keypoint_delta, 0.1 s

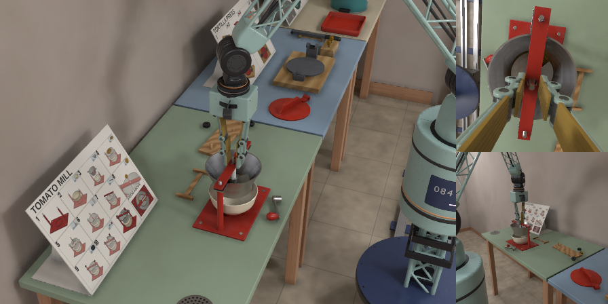R 18 1070 1442, 1 100 0, -93 0 36, 25. Base. Camera 1270, 0 59 81, 100 0 0

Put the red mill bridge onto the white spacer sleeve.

R500505500489500504511499496
